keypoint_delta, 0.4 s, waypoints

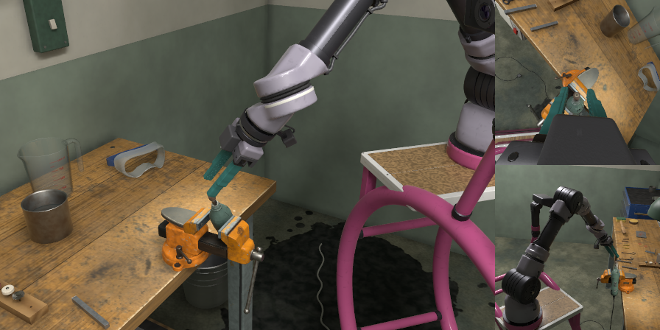R -68 443 780, -54 82 20, -21 -36 91, 32. Camera 1515, 0 46 89, 100 0 0

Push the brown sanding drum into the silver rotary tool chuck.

R513459486
